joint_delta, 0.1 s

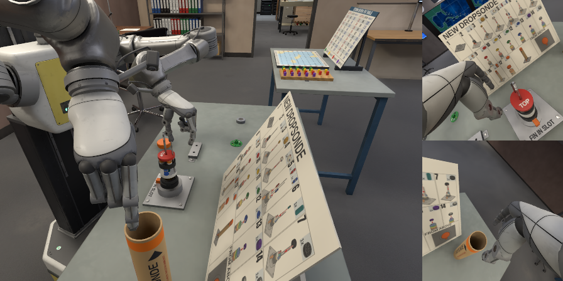R joints 125 67 -124 76 -86 70 -107, 711 -384 312, 0 0 -100, 70 -71 0, 48, tips 11 7 134, 16 95 135, 7 47 80, -11 43 71. L joints 90 41 -81 130 52 -91 119, 562 -19 172, 4 -12 -99, -99 -12 -3, 33, tips 13 -15 134, 16 -81 136, 7 -47 80, -11 -43 71. Torso joints 597. Base. Camera 933 -574 566, -37 77 -52, 90 43 -1

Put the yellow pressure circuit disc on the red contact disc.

R502500501497502503496499t500500500i500500500m499500500r500500500 L472581492484473613376490t502491500i500505500m500500500r500500499 T496
